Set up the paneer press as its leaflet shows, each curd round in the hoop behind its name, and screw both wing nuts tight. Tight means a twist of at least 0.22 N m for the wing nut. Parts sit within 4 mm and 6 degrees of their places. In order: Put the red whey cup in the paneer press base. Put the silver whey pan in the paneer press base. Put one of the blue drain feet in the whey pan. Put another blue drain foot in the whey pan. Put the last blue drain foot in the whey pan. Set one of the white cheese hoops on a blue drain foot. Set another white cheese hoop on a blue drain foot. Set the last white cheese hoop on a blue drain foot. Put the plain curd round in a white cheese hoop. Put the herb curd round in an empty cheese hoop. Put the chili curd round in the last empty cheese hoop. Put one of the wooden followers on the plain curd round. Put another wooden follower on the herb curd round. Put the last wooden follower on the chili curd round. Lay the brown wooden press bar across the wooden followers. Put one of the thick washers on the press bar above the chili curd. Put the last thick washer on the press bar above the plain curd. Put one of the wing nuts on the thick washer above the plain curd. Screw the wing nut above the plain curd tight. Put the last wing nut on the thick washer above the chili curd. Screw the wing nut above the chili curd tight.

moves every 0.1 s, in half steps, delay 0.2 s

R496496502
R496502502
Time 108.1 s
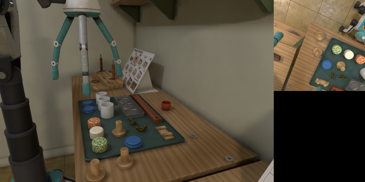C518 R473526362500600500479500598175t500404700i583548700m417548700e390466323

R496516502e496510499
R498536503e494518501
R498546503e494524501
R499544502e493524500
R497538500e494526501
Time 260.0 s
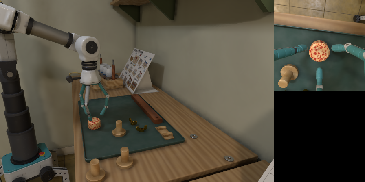C518 R456586435500600501507499600063t500462699i533519699m467519700e373478408

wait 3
R499496502
R500496503
hold
hold
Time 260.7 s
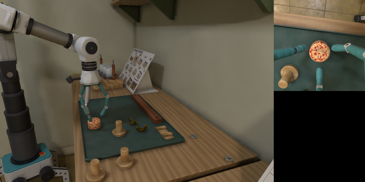C518 R456586434500600500507500600063t500462699i533519699m467519700e373478408

hold
R498504503
R498510503
R498522503
R499528502
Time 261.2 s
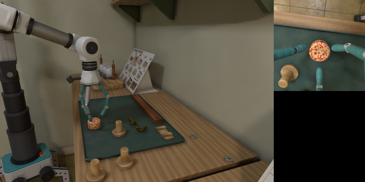C518 R456586435500600500507500600063t500462699i533519699m467519700e373479408

R497530500
R497524500
R497516500
R496508502t500503500i498498500m503498500
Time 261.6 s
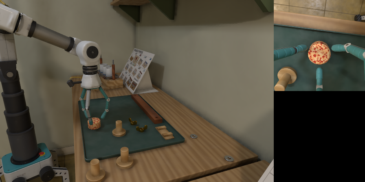C518 R456591435500600500507500600063t500462699i533519699m467519700e375479409

R499504502t500505500i496497500m505497500
R499502502t500505500
R499500502t500505500i496498500m505497500
Rt500505500i496498500m505497500
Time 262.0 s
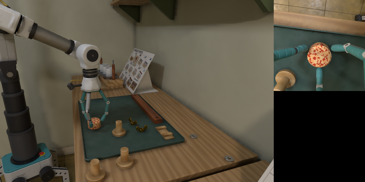C518 R456593435500600500507500600058t500464699i531518699m470518700e376479409

Rt500501500i496498500m501500500
Rt500502499m504498498
Rt500507498i492495498m510494497
Rt500512497i487493496m515491496
Ri486492496m515491496
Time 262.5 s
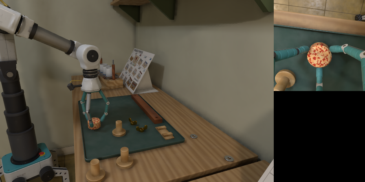C518 R456594435500600500507500600052t500468699i528516700m472516699e376479409

hold
R498488503
R497474505
R493456524
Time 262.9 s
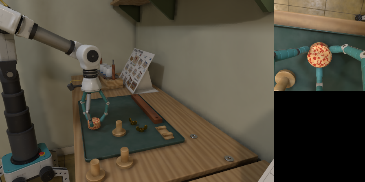C518 R456594435500600500507500600049t500469699i527516699m473516699e376479410

R487440557
R481434589e498504499
R477438611
R475448625
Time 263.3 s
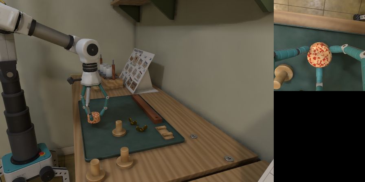C518 R455587440500600500507500600049t500469699i527516699m473516699e375478409

R474456631
R472462632
R473464635
R473464635e556524525
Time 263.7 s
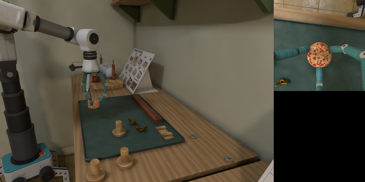C518 R451578461501600500507500600049t500469699i527516699m473516699e377479410

R473466635
R473466635
R471466634
R471466634
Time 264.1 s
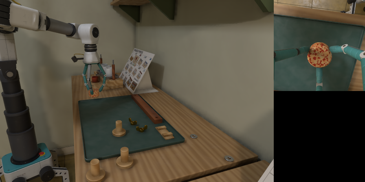C518 R447573483501600500507500600049t500469699i527516699m473516699e386482414

R474466634
R476466635
R479466634
R480464635
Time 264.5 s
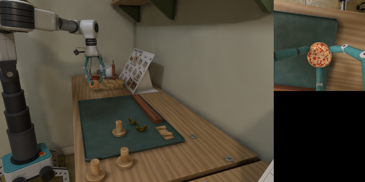C518 R443568506500600500507500600049t500469699i527516699m473516699e400486423

R485464636
R489464637i487491496
R493466637
R496466637e569506617
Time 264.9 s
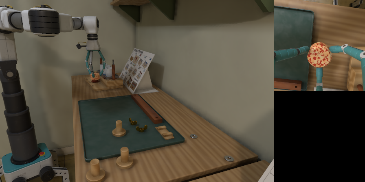C518 R440562529500600500507500600049t500469699i527516699m473516699e415490438

R502466636
R508464633
R514464632
R521466633
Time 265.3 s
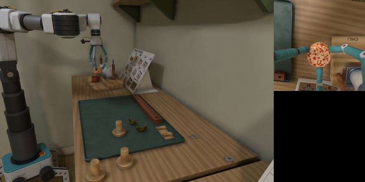C518 R440557552500600500507500600049t500469699i527515699m473516699e428492459

R530466631
R538470630
R544476629
R542496620e506496617
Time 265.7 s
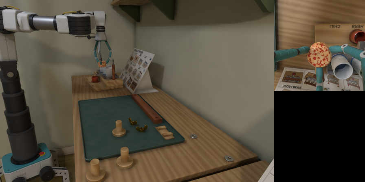C518 R444552574500600500507500600049t500469699i527515699m473516699e435492481

R537526607e499508602
R528546578e497514574
R515552545
R506542519
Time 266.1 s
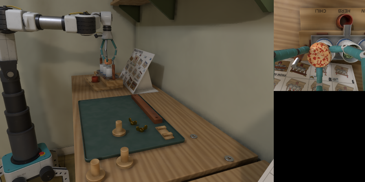C518 R452552594499600500507500600049t500469699i527515699m473516699e436491503

R499522504m513491497
hold
hold
R497498500501500498500
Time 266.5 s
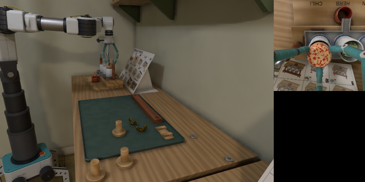C518 R454559598500600500507500600049t500469699i527515699m473515699e436494508

hold
hold
hold
hold
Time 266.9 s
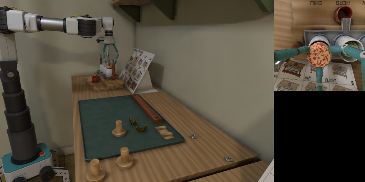C518 R454560598501600500507500600049t500469699i527515699m473515699e436494508

R496496499
R494496498
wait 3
R497498500t500509499i488492497m512492497
R496500502t500507499i491494498m509493498
R496504502t500506499i493495498m507495498
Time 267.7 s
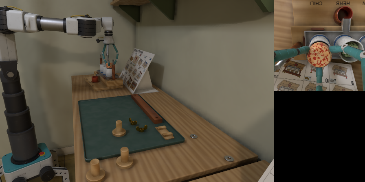C518 R453559598501600500507499600049t500469699i527515699m473515699e436494507

R496508502t500505499i494496498m506496498
R496514499t500504500i495497499m506497499
R496518499i496497499m505497499
R496518499i497498499
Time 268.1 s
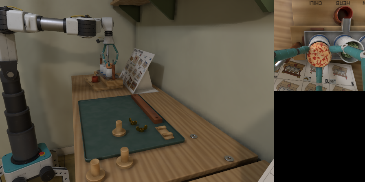C518 R453560598501600500507499600050t500468699i527516699m473515699e436495508

R497514500t500504499m504497499
R497510500
R497506500t500502500i498498500m503498500
Rt500501500i499499500m501499500
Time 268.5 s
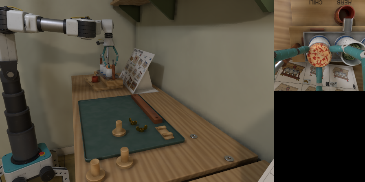C518 R453564598501600500507500600051t500468700i528516699m473515699e435496507

R497500500t500499500i501500500m499500500
Rt500499500i501501500m499501500
Rt500498500i502501500m498501500
Rt500497500i502502500m497502500
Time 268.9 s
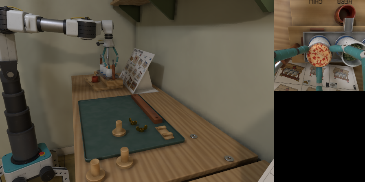C518 R453565598501600501507499600052t500467700i529516699m472516700e435497507

Rt500495500i503502500m494503500
Rt500497500m494504500
hold
hold
